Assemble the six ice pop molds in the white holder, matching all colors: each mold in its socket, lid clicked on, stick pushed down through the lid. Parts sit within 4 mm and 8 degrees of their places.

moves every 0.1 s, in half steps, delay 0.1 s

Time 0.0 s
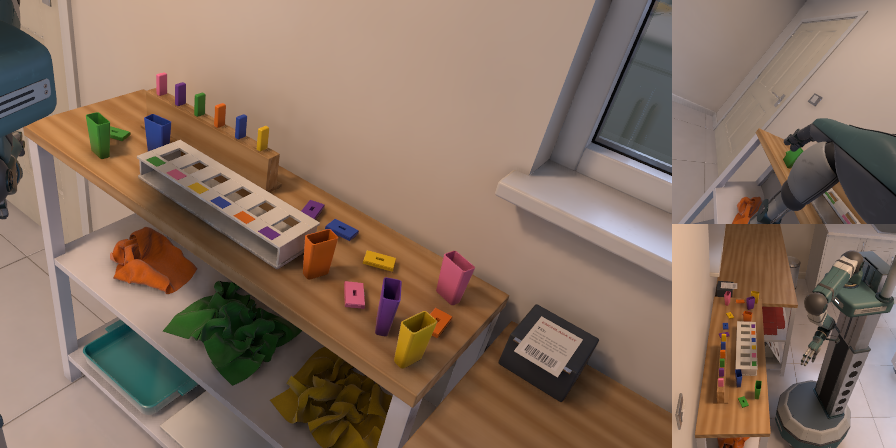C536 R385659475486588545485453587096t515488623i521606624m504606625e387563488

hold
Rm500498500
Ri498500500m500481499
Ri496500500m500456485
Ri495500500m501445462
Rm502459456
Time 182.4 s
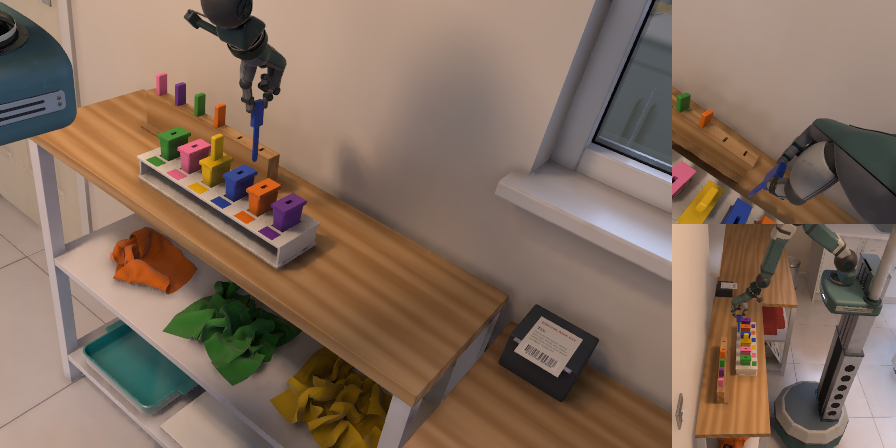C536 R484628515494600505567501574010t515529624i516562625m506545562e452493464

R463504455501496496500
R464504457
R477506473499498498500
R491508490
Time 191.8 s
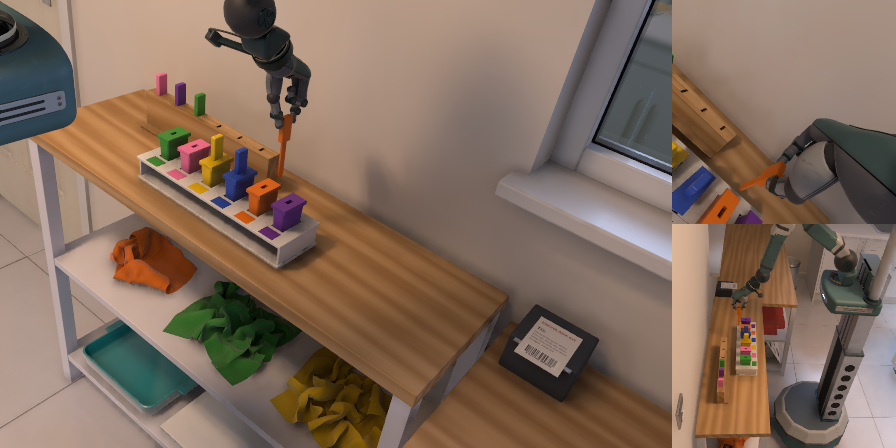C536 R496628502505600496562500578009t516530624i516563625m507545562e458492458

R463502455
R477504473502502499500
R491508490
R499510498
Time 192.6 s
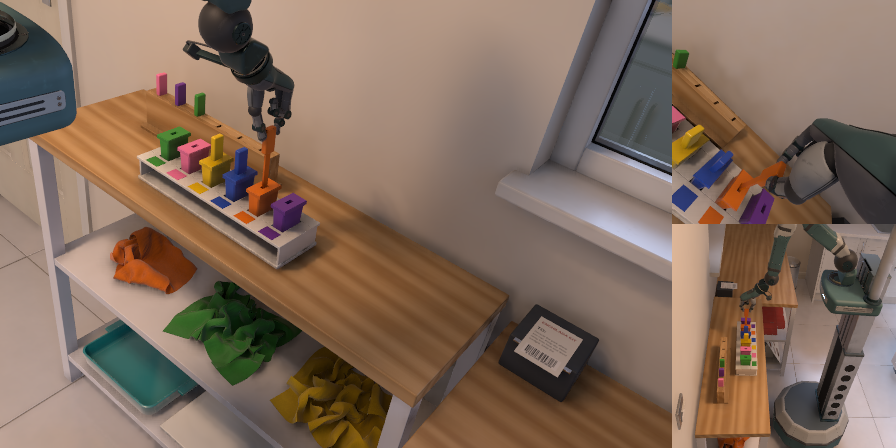C536 R491632495506600498563498577009t516530624i516563625m507545562e460494459

R502518499
hold
R500504500500500500500
hold
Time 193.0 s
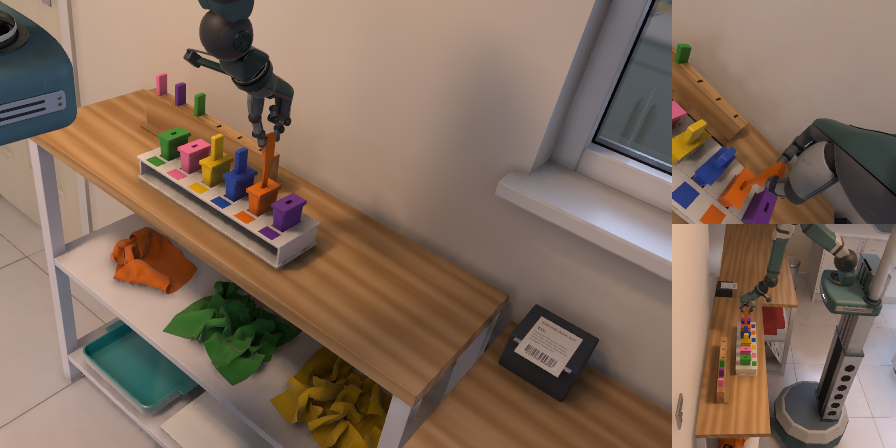C536 R491634495506600497563499578009t516530624i516563625m507545562e461496460

hold
hold
hold
R500498500t501511497i501490497
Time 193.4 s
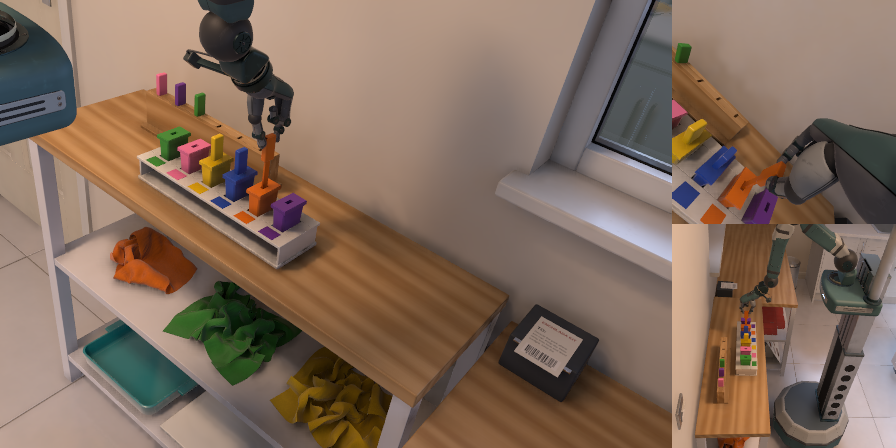C536 R491634495506600497563498578009t516530624i516563625m507545562e461496460

Rt500502499i500498499
R500496500t500498500i500501500
R499494498t500496500i500503500
R499478498t500496500i500504500
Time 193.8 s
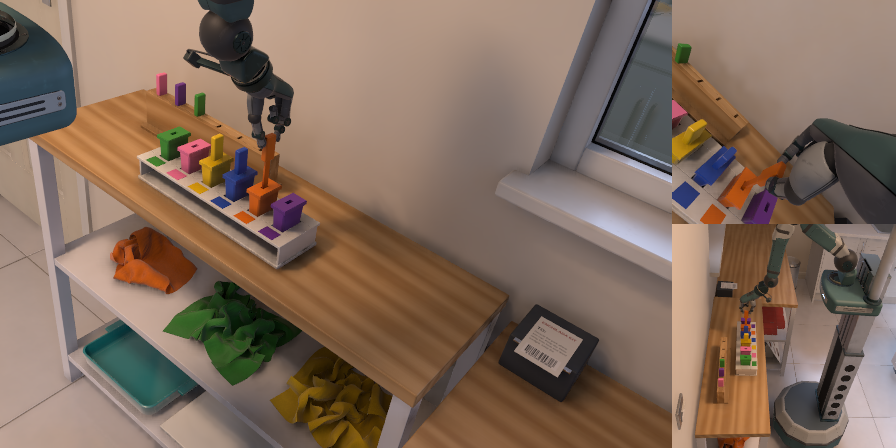C536 R491634495506600497563498578013t516527624i516565625m507545562e460495459

R499462496
R485470486i500503500m500499504
R475488474m500499506
R479504479t499499500m500500506
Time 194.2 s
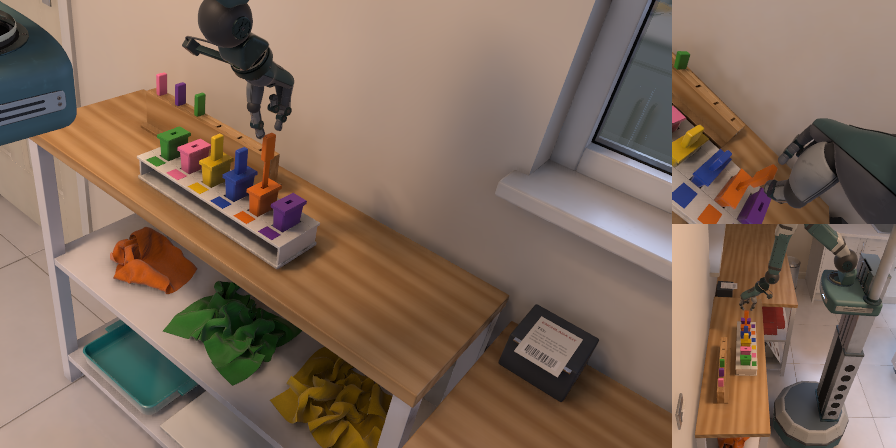C536 R489629493506600497563498578017t516524624i516569625m507544565e458490456

R491512492i499501500m499500506
R498524499m499500505
R499534498500500500500m500500502
R499546496m500500502
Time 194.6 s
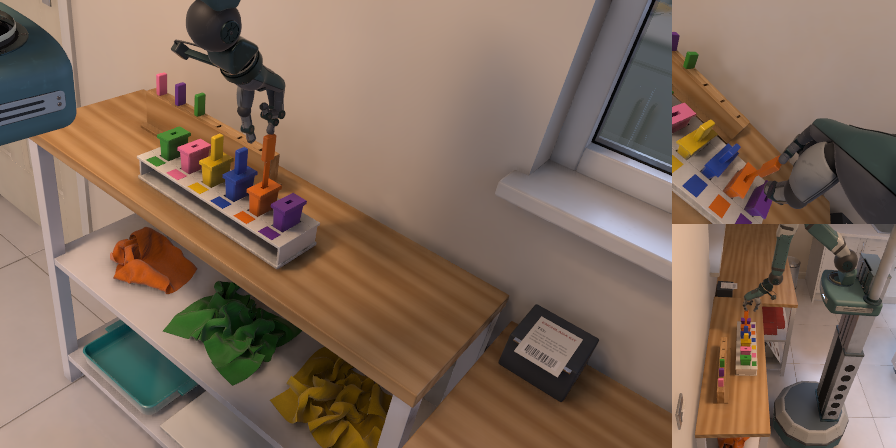C536 R487631491507600498563498578018t515524624i515570625m506544572e459493458

R499550496m500500502
R497552497
R498550499m500500501
R499548498
